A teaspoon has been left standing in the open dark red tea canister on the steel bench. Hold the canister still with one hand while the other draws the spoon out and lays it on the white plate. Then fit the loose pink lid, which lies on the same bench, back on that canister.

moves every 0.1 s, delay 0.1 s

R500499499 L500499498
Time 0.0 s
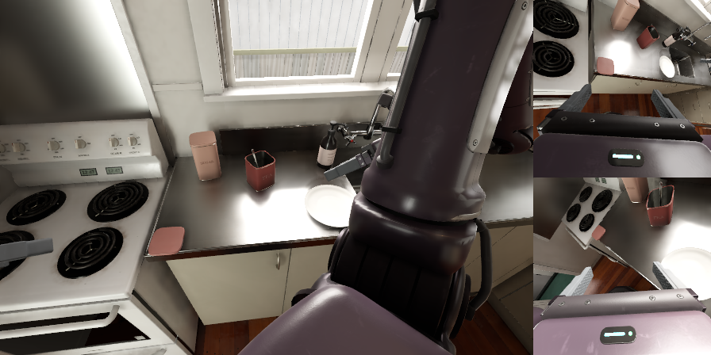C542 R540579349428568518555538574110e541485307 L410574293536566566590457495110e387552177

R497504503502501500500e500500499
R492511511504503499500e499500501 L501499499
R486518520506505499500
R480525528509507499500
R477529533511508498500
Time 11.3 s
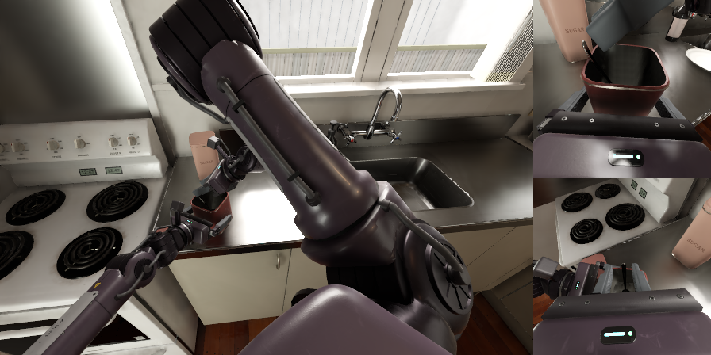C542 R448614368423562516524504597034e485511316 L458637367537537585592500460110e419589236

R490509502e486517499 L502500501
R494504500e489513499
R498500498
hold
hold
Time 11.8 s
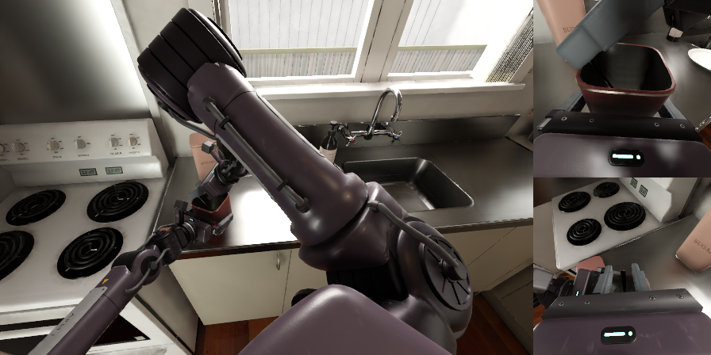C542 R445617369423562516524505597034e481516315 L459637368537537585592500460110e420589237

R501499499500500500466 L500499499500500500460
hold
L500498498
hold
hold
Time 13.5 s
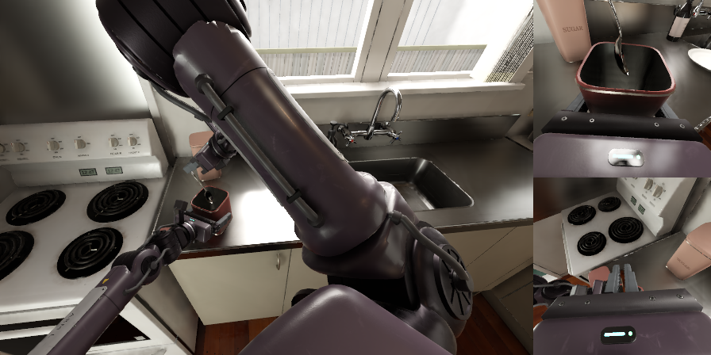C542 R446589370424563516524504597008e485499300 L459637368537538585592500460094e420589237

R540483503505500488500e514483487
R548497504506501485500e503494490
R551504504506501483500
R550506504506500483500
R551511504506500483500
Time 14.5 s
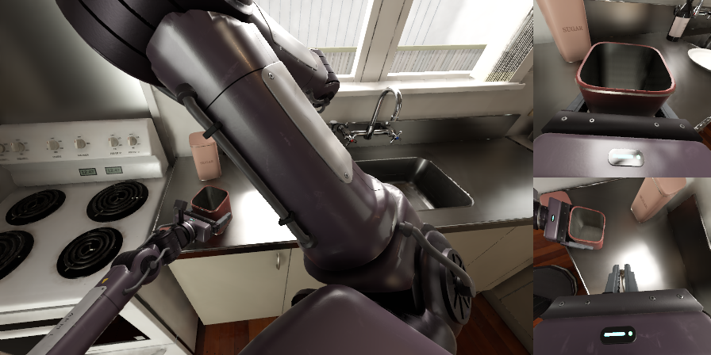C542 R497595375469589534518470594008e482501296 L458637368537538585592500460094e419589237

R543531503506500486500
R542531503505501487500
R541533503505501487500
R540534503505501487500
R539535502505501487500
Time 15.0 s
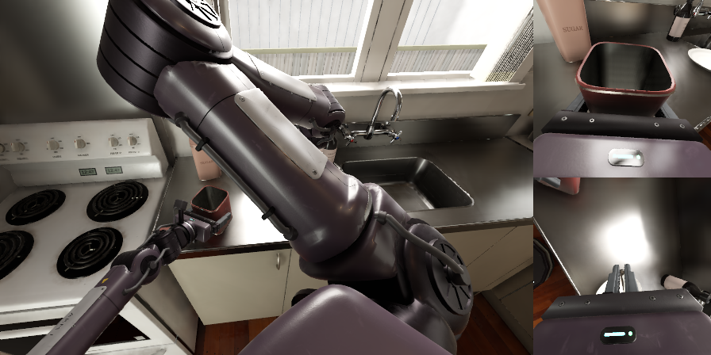C542 R521613378492590543510457590008e477514308 L458637368537538585592500460094e419589237

R538535502505501487500e494532522
R537533502505500488500e494537521
R535531502505500489500e493543518
R527526501504501492500
R518518500503501494500
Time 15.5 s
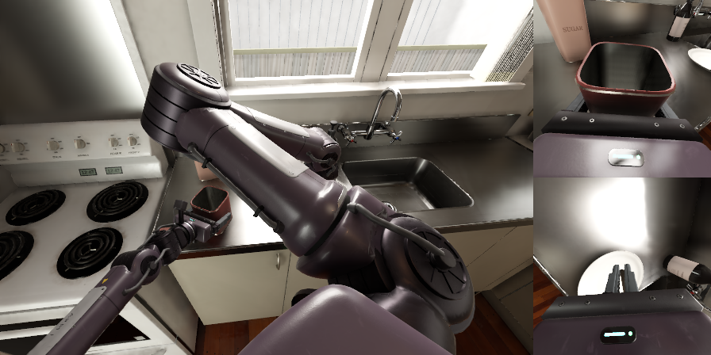C542 R541633380512585551500449586008e474533318 L458637368537538585592500460094e419589236

R510508499
hold
hold
hold
hold
hold
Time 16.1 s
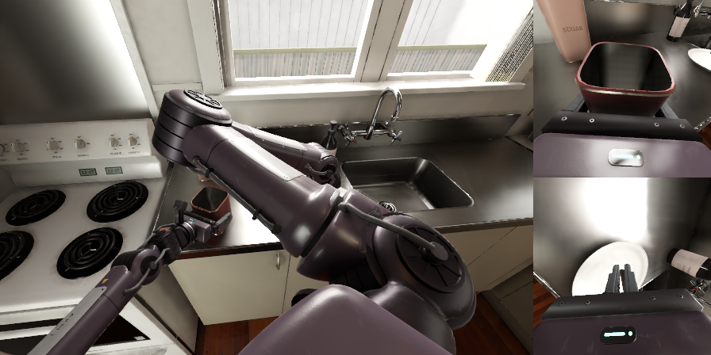C542 R544636380516584552498447585008e474536319 L458637368537538585592500460094e419589237

hold
R499498499
hold
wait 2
R502507499500500499500
R503514499
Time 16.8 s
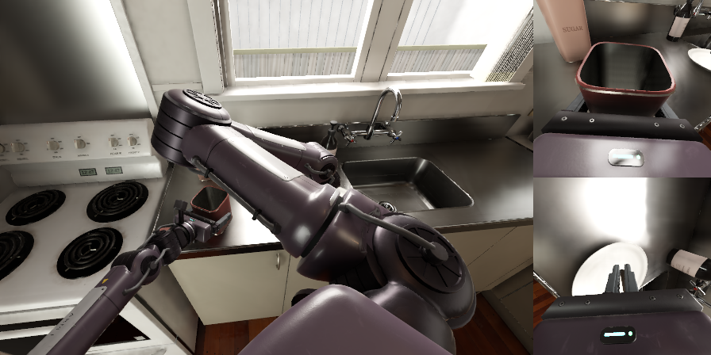C542 R544637380516584552498447585008e474537320 L458637368537538585592500460094e419589237

R503515499500500499500
R501511499
R501505499
hold
hold
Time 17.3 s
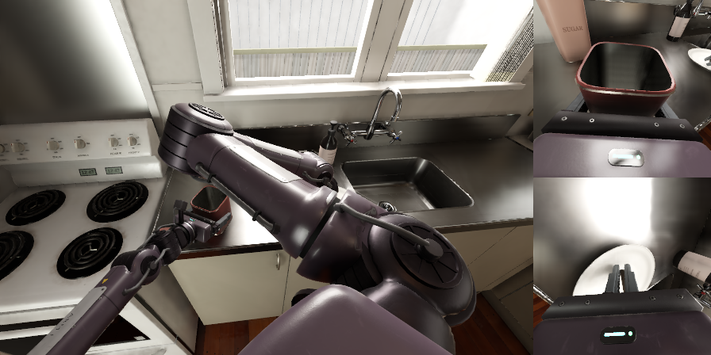C542 R545643380517584552497448585008e474542321 L458637368537538585592500460094e419589236

hold
R500499499500500500514
hold
hold
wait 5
R500498498
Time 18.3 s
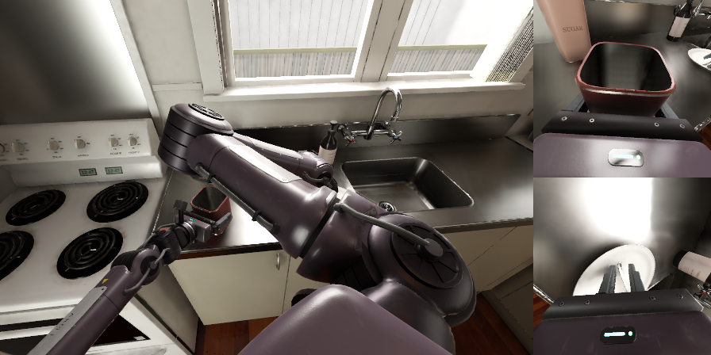C542 R545643380517584552497448585022e474542321 L458637368537538585592500460094e419589237

R500492496
R499485494
R498479491e498484492
R498476491
R498479492
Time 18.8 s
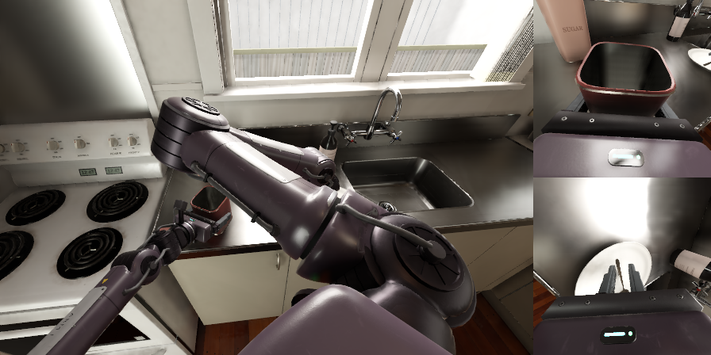C542 R544637378517584552497448585022e473537318 L458637368537538585592500460094e419589237

R499484494
R499491496
R500497498
hold
hold
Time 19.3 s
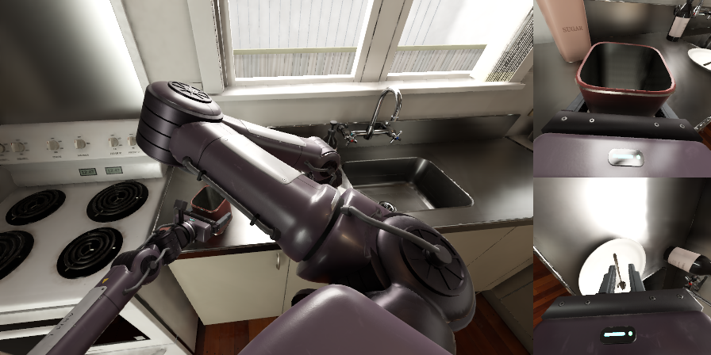C542 R544630376517584552497448585022e472532315 L458637368537538585592500460094e419589237

hold
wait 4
R493498496499500505540 L500499498500500500516
R485497493498500509540
R478496490498501513540
R472496489497501517540
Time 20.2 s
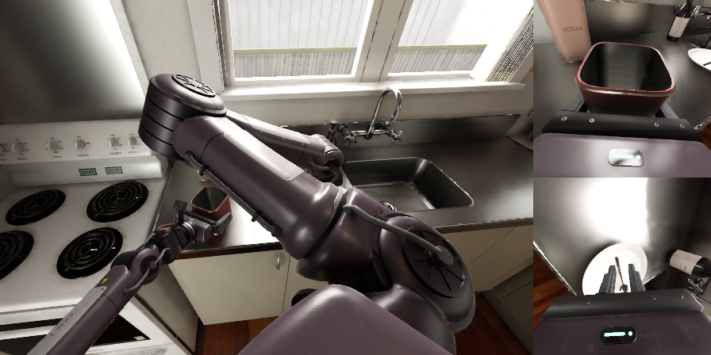C542 R540630375511586551501449586022e474530316 L458637368537538585592500460094e419589237

R469495488497500518540e516478507
R468495488497500518540 L500498497
R468495487497501519540 L496493489
R468494487496501519540 L491487478
R467493487496500519540 L486481467
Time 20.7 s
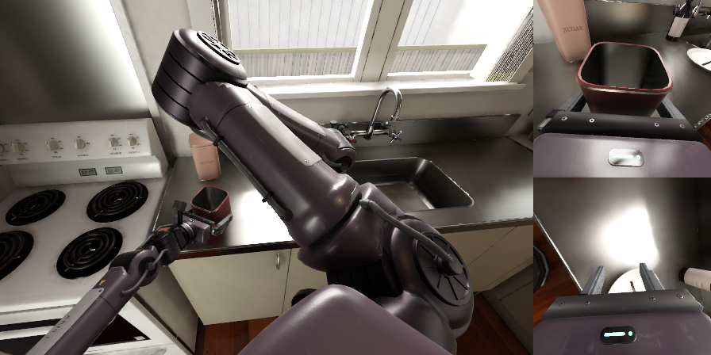C542 R521628368480587545520459589073e483517319 L457635365537538585592500460110e414589232

R467493487497500519530 L483476459
R468493487497500519500 L482471457500501500500
R469493488496500518500e523492513 L483469457
R470493488496501518500e533486513 L484468459
R470493488497501519500e544484516 L484467459
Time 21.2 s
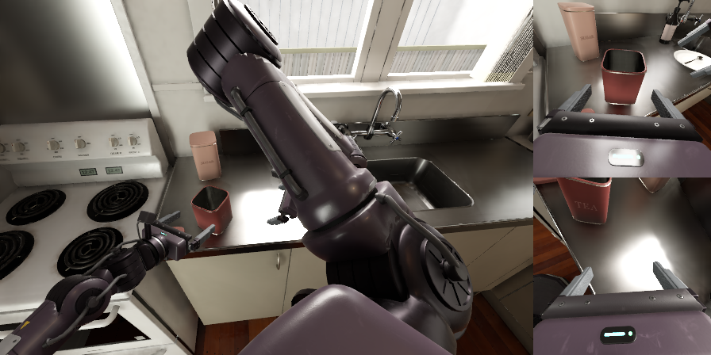C542 R504625363451578539533475591110e497511327 L448621343537538585592500460110e398584211

R470492488497501519500e545490516 L483465459
R470492488497500519500e543497517 L483466460
R470492488497500518500e547501516 L483467461
R471492489497500517500e549505515 L485469463
R478494491497500513500e538508511 L488475470
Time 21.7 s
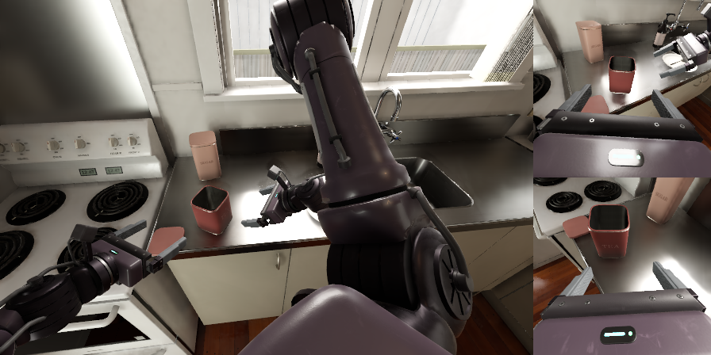C542 R488621357429560536540491591110e518509334 L439605324537538585592500460110e390576193

R485495493498500509500e525508508 L492482479
R493497496499500505500e512505504 L496491489
R498499498
hold
L500499499
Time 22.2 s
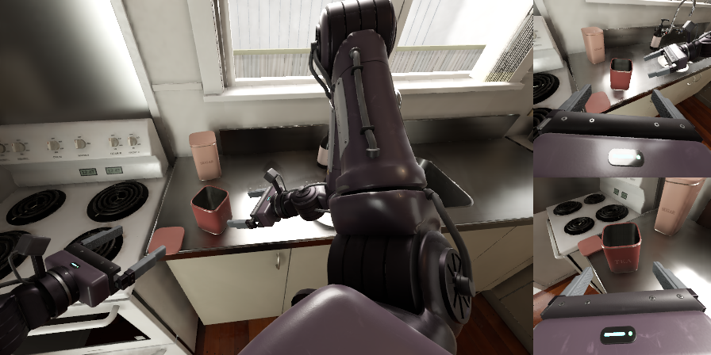C542 R481619355420550535540500592110e530512338 L435597315537538585591500460110e389571183

R500500499
R494504501
R487510504
R484512506
R485512506
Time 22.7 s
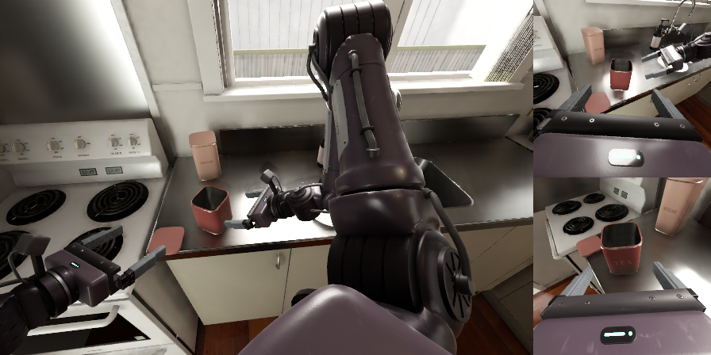C542 R477622357420550535540501592110e529515340 L435597315537538585591500460110e389571183

R487511506e478511505
R488510506501501499500e438516498
R481515507e410526488
R472520508e416534481
R472519508e441530480
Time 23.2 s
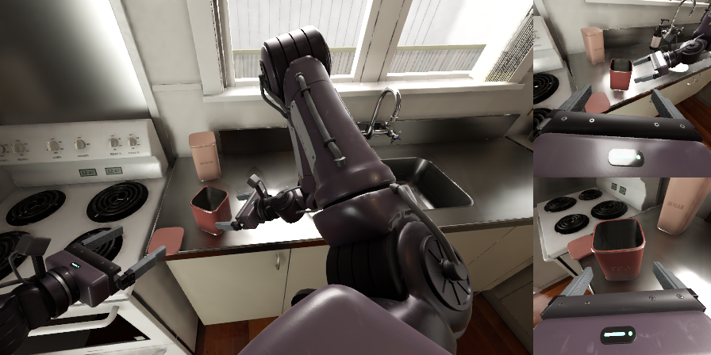C542 R467631361421551535541499591110e498527336 L435597315537538585591500460110e389571183

R478514507500500501500e463522484
R484510506e474515486
R488508506e480510488
R492505504e489506493
hold
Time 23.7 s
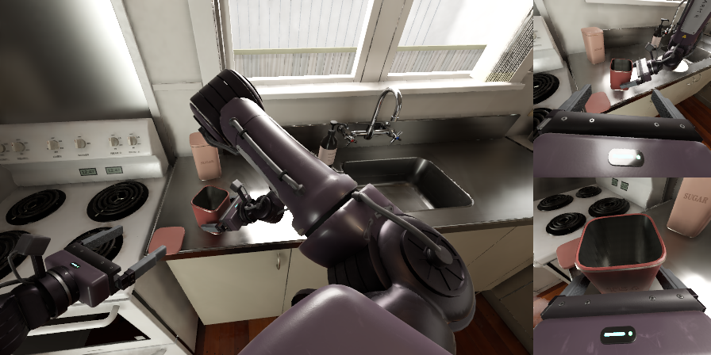C542 R457638365421550535541500591110e485534330 L436597315537538585591500460110e389571183

hold
hold
hold
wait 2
R501499500
hold
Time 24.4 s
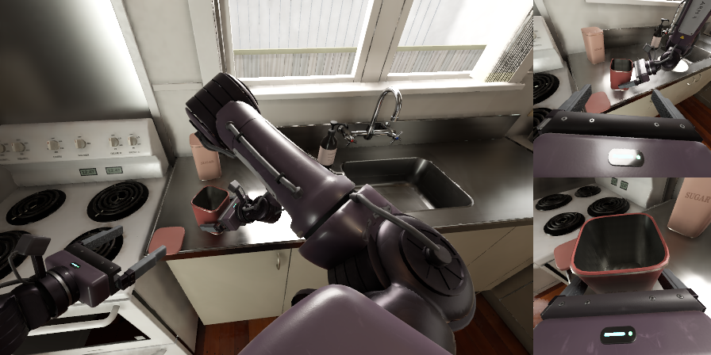C542 R456638366421550535541500591110e484535330 L435597315537538585591500460110e389571183

R502499499
hold
hold
R500500499500500500460
hold
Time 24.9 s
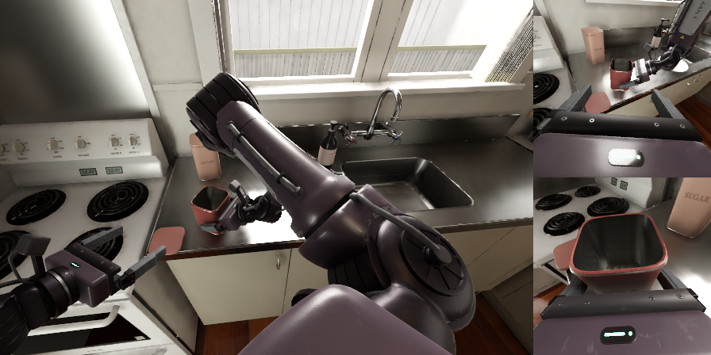C542 R457638366421550535541500591110e485535330 L435597315537538585591500460110e389571183

hold
hold
hold
hold
R503496501
R507489507500502500500
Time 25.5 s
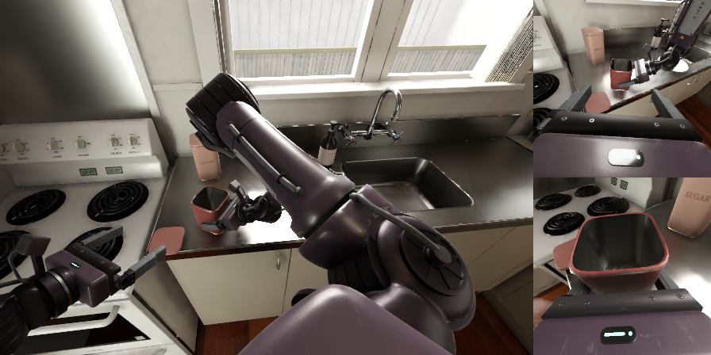C542 R457638366421550535541500591093e485535330 L435597315537538585591500460110e389571183

R513486516500506500500
R523490529501510500500
R531495540501513500500e509500507
R535498545500515500500e499508502
R535499545500515500500e490515497
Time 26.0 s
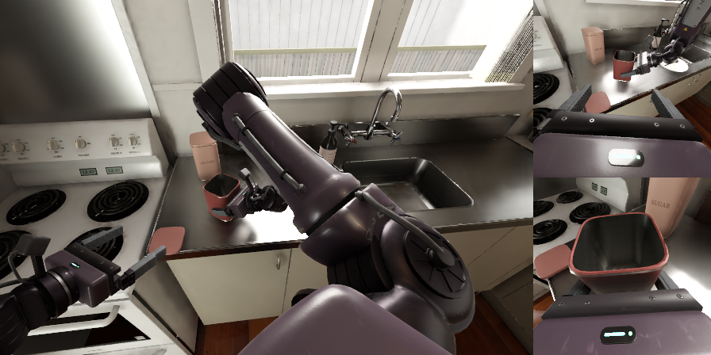C542 R466634379427550546553500585093e488532332 L435597315537538585591500460110e389571183

R534498544501515500500e492513498
R534498544501515500500
R534498544501515500500
R533499540500514500500
R527501532500512500500e512499508
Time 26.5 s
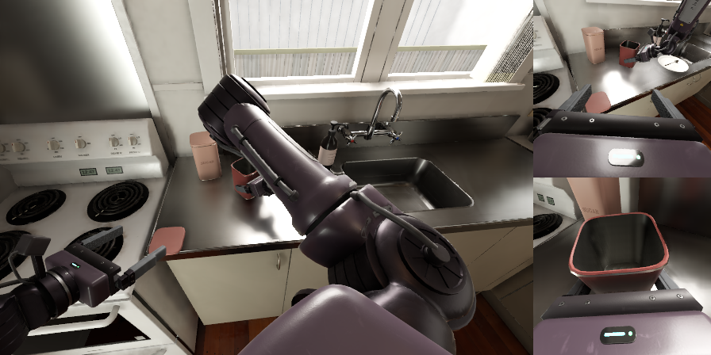C542 R485635404442550564574500567093e489536334 L436597315537538585591500460110e389571183

R519504523501509500500e503507504
R511507513501505500500e499513503 L499499498
R505508505e498512501
Re498507500
hold
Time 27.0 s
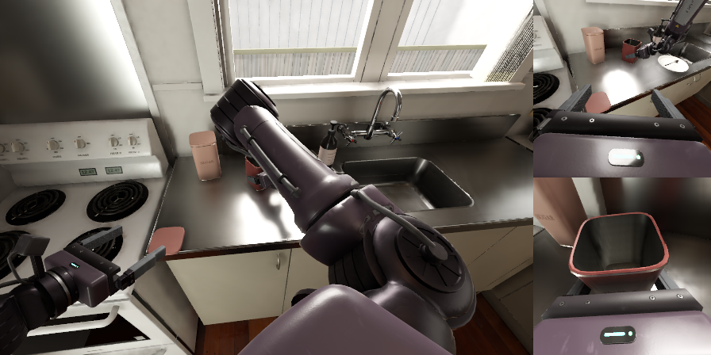C542 R494638416451550572583500556093e492539336 L435597315537538585591500460110e389571182

R501499498
hold
R500499498500500500516
hold
hold
hold
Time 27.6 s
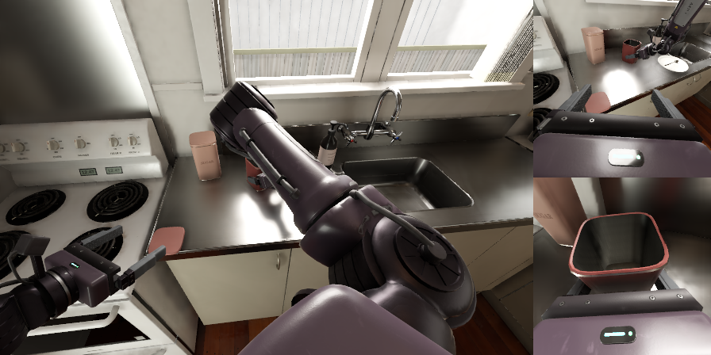C542 R494638416452550572583500556093e491540336 L435597315537538585591500460110e389571183

hold
hold
R503497496
R508492488
R513485479
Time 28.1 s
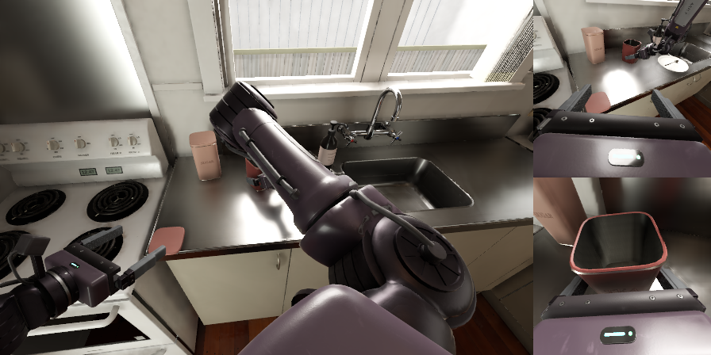C542 R496637414452550572583500556109e491539335 L435597315537538585591500460110e389571182

R519479469
R519478462500499500500
R509481457500496499500e487507492
R496486455500491499500e497502498
R481493455499486498500e510489505
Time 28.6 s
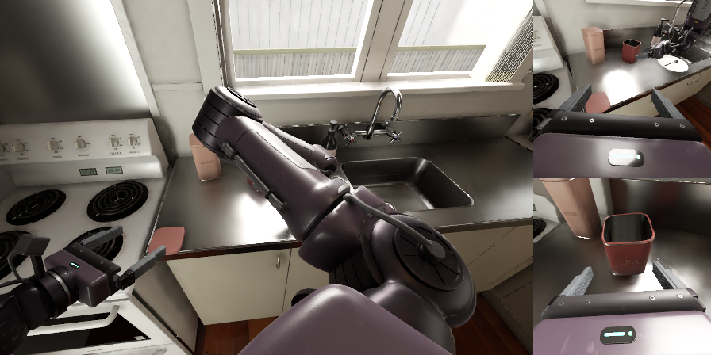C542 R501628394448551568579499561109e485540332 L435597315537538585591500460110e389571183

R470499455499483498500e517477507
R465500455499481498500e516473504
R464500456498481498500e515473501
R462500458498481498500e514473498
R459500462498481498500e511472495
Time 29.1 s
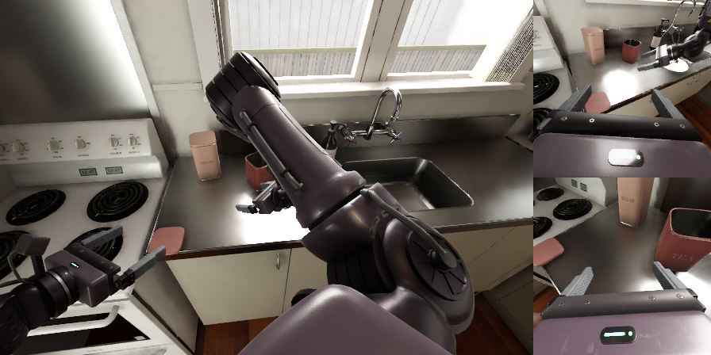C542 R482627371432555547555497583109e494526333 L435597315537538585591500460110e389571183

R457500467498481497500e499480489
R456500470499481497500e484489483
R455501473499482497500
R455501475498483497500e473498475
R454500477498482497500e472501473
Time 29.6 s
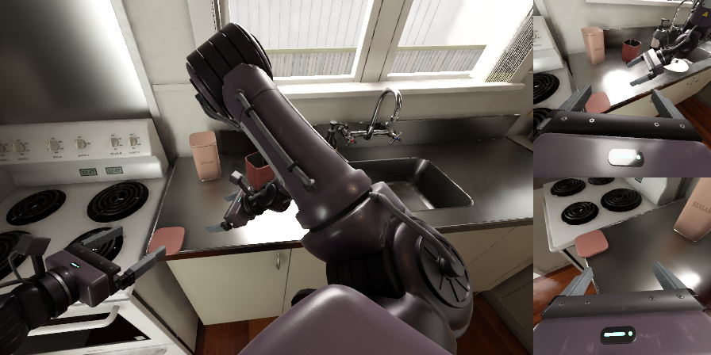C542 R458628355423560520524498597109e486519324 L435597315537538585591500460110e389571183

R455499479499482498500
R456499481499483498500e477506477
R461500484499486498500e476511476
R470500488499489498500e482510482
R481499492499493499500
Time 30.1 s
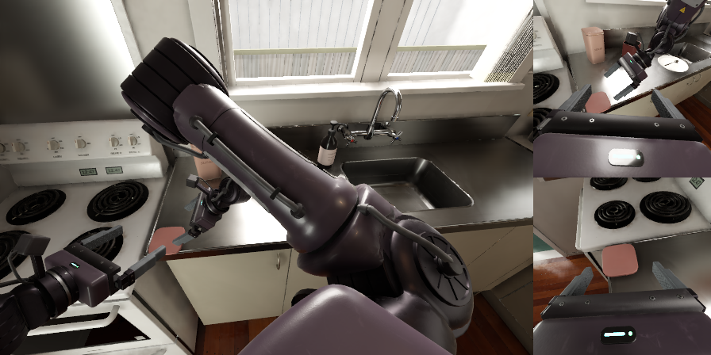C542 R437629347423564498496499600109e476521313 L435597315537538585591500460110e389571183

R493499497500497500500
R500499499
hold
hold
R494507499
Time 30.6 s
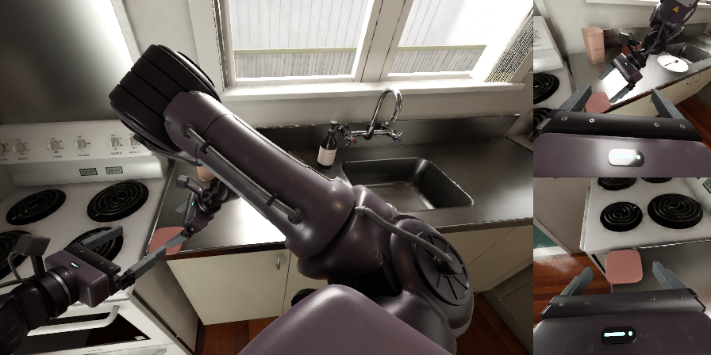C542 R433628345424564494492500600109e473523310 L435597315537538585591500460110e389571183

R487516499
R484521498e490521499
R483522498e488525496
R486519498500500500500e491522497
R491515498e494517499
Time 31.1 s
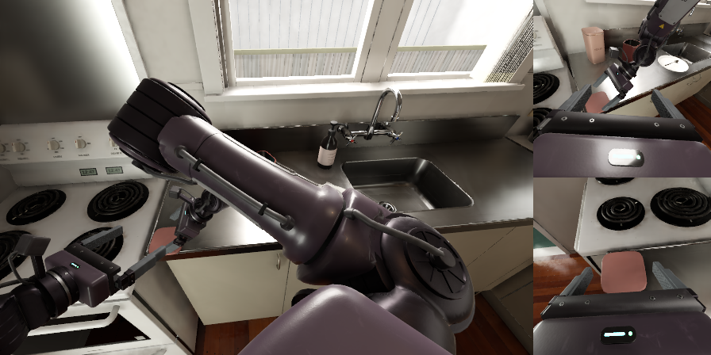C542 R426638345424564494492500600109e470530310 L435597315537538585591500460110e389571183

R494512499500500500500e496513500
R496511499e497513501
R498506499e498508500
hold
R501499500
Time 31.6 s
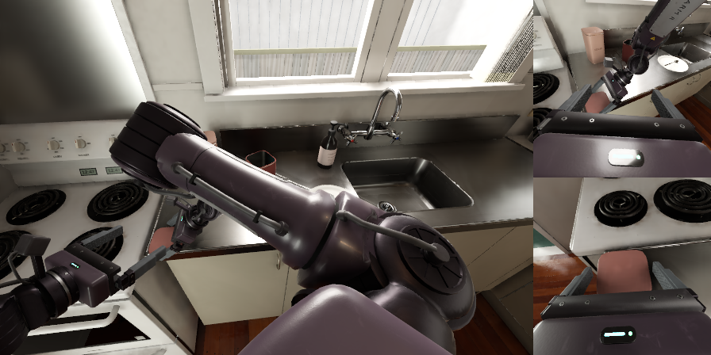C542 R423644345424564493491500600109e468537309 L436597315537538585591500460110e389571183

hold
R501499499500500500461
R501499499
hold
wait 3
R501497500
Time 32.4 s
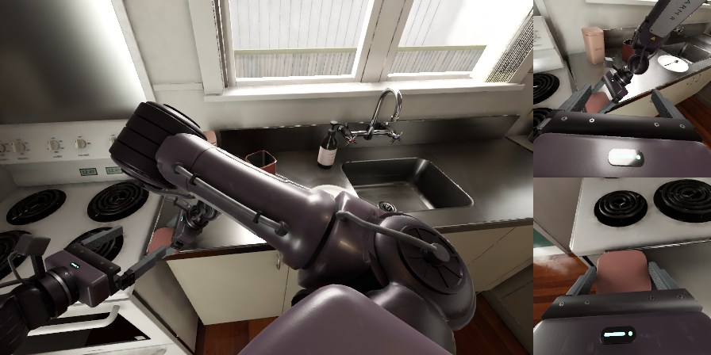C542 R423644345424564493492500600095e468537309 L436597315537538585591500460110e389571183

R503487501
R506475503500502500500
R517468510500506500500
R529466517500510500500
R537468523500513501500
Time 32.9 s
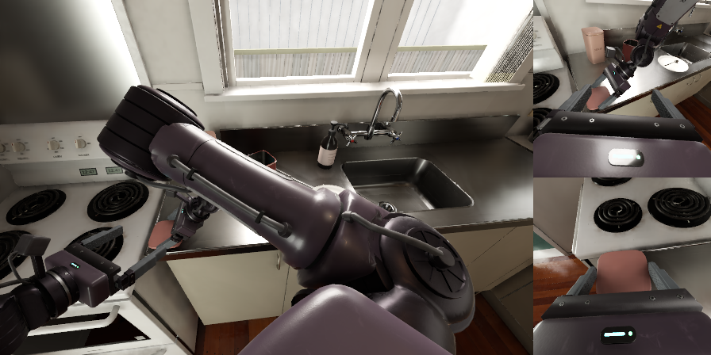C542 R426635347424565497496500600094e469530307 L436597315537538585591500459110e390571183

R541471526500515501500
R542473527500515500500
R543474527500516500500e515480506
R544477528500516500500
R546480528500516500500
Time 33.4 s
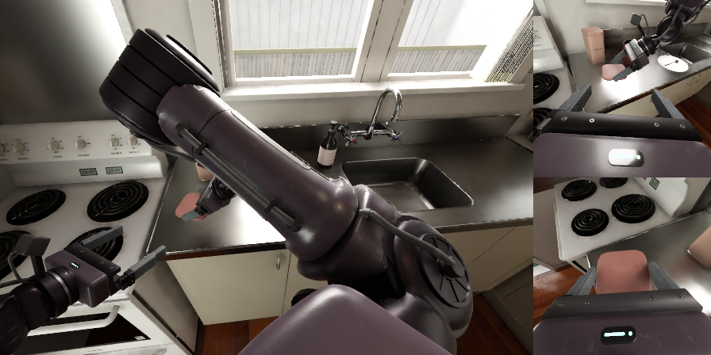C542 R448619361425564518524500597094e475518308 L435597315537538585591500460110e389571183

R547484529500517500500
R548487529500518500500
R548490529500518500500
R549493529501517500500e515496515
R549495529501517500500e515497515
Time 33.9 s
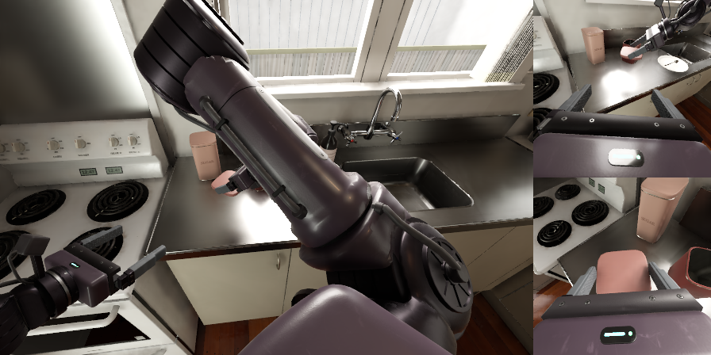C542 R476611379437564543557500582094e485511316 L435597315537538585591500460110e389571183

R550497529500518500500e513500514
R548499528500517500500e512502514
R544500526500516500500e510503512
R535500520501513499500e507503508
R525500513501509499500e504503506
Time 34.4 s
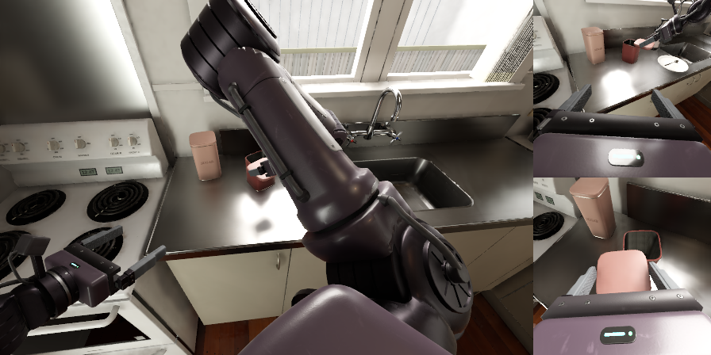C542 R500610394452564560578501563094e491512323 L435597315537538585591500460110e389571183

R513499506
R504499501500501500500
R501499498
hold
hold
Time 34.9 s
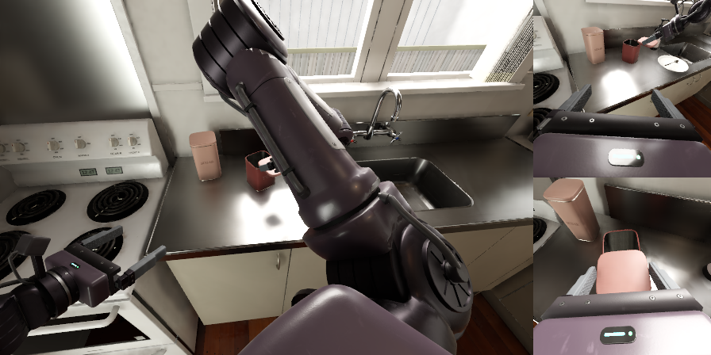C542 R506611398457564564583500556094e493513325 L435597315537538585591500460110e389571183

hold
R499498498
hold
hold
R500499498
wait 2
R494499508
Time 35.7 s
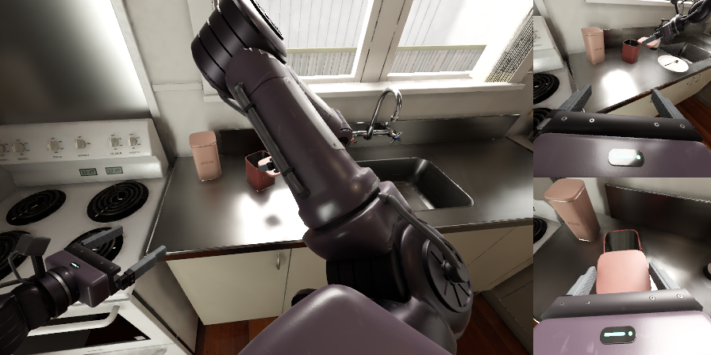C542 R506611398457564564583500556094e493512325 L435597315537538585591500460110e389571183

R487499519
R481500526
R480501529
R482501526
R487502520
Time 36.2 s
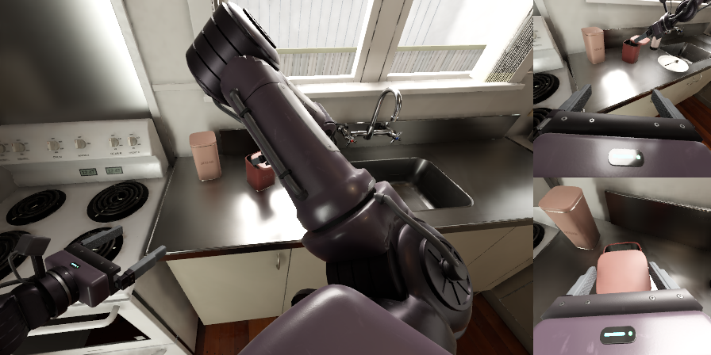C542 R498612410457564563583500556094e490516325 L435597315537538585591500460110e389571183

R491504513
R495507508501499500500
R497510503
R500512500500500500500e502507506
R501511498e502506505
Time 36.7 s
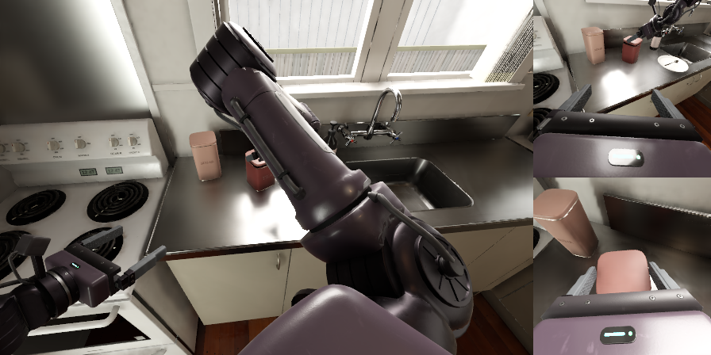C542 R494615416456564563582500557094e490520328 L435597315537538585591500460110e389571183

R500508498
R500507497
hold
R500504498
R500500497
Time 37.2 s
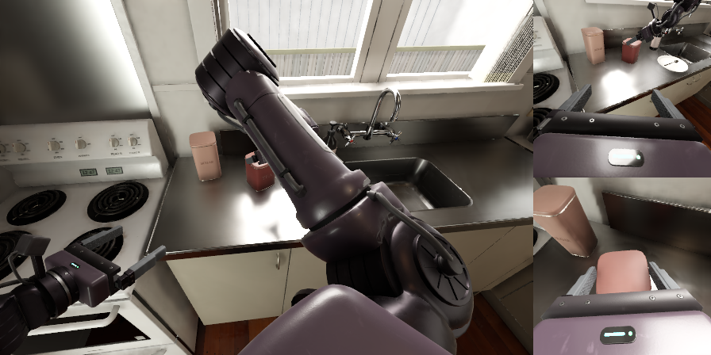C542 R493618417456563564583500557094e491521330 L435597315537538585591500460110e389571183

R500499497
hold
hold
R501499498500500500515
hold
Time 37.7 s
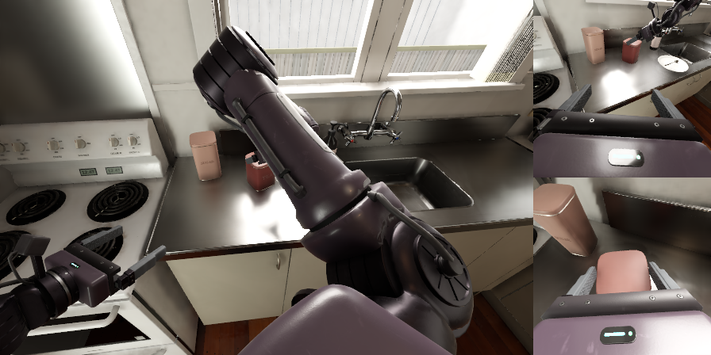C542 R494617417456564564583500556094e491521328 L435597315537538585591500460110e389571183

hold
R500499498
hold
hold
R502493496
R506483491
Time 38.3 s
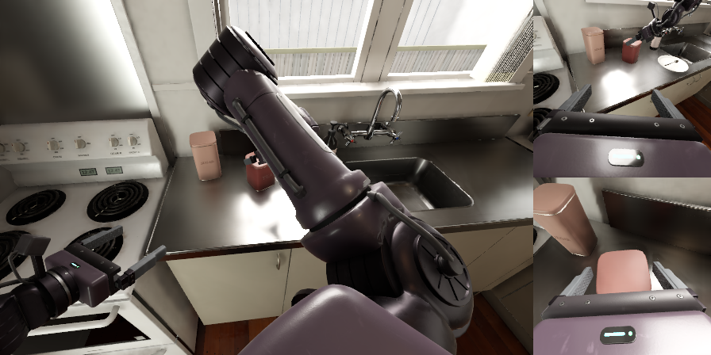C542 R494618416457564564583500556109e491521328 L435597315537538585591500460110e389571183

R512476481
R521474469
R526475462e505479487
R527478461e508480489
R523482465
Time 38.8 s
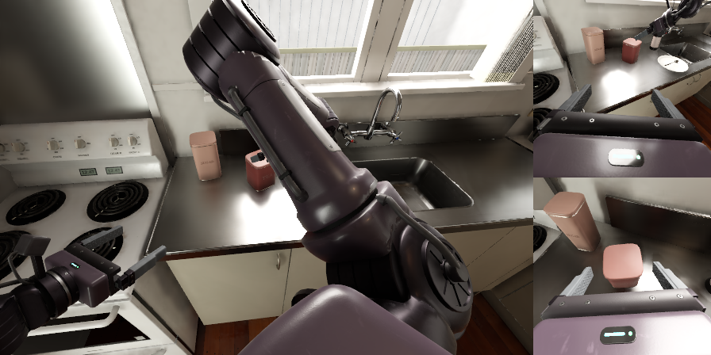C542 R502606404457564564583500556109e492511322 L435597315537538585591500459110e389571183

R517486474
R511491484
R505496493
hold
hold
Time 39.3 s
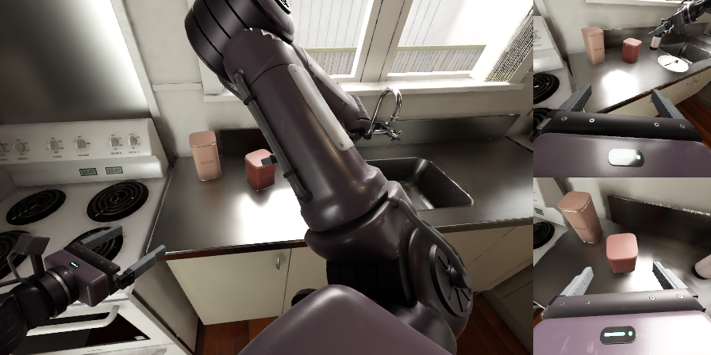C542 R510600393457564564583500556109e494506320 L435597315537538585591500460110e389571183

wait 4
R501499499
hold
hold
R501499498
hold
hold
hold
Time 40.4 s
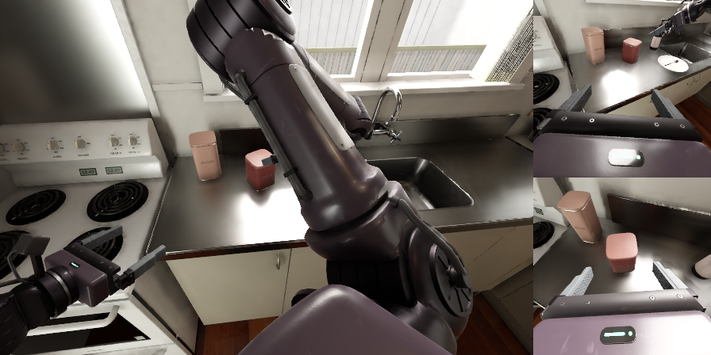C542 R510600393457564564583500556109e494506320 L435597315537538585591500460110e389571183

hold
hold
hold
hold
hold
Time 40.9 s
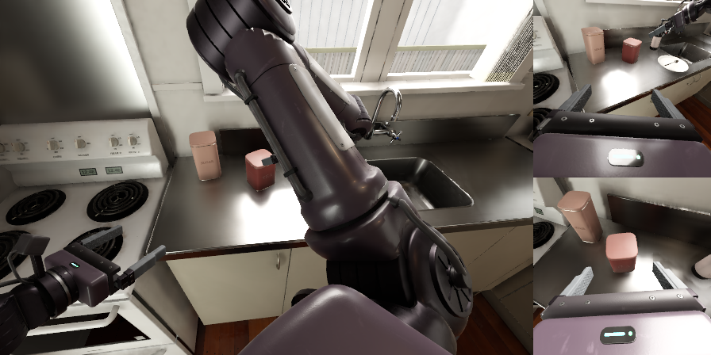C542 R510600393457564564583500556109e494506320 L435597315537538585591500460110e389571183

hold
hold
hold
hold
